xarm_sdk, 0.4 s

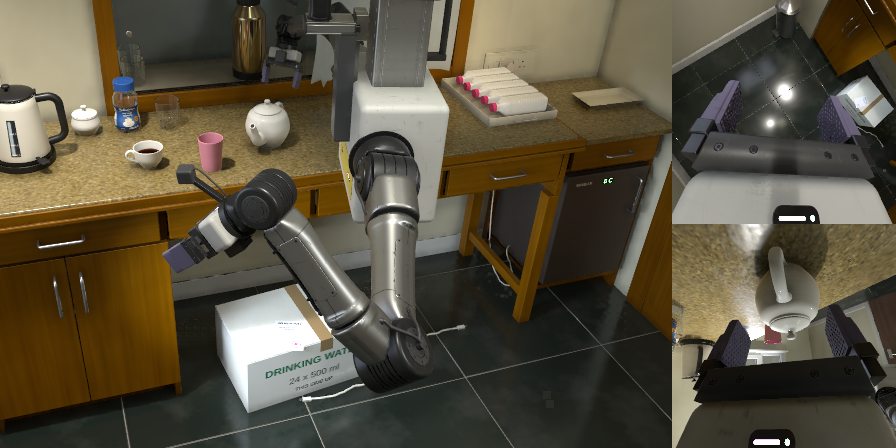R 199 -820 167, 18 43 -88, -92 40 0, 94. L 396 455 427, 68 -31 -67, -46 -89 -5, 94. Base. Camera 303 1462 1130, -11 -83 -55, -99 10 5
right.set_servo_cartesian([199.0, -820.4, 166.9, 179.8, 27.8, -113.5])
right.set_gripper_position(849)
left.set_servo_cartesian([395.6, 455.0, 426.8, -175.7, -47.8, -30.3])
left.set_gripper_position(850)
base.move(0.0, 0.0, 0.0)

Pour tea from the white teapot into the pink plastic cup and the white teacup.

finish()
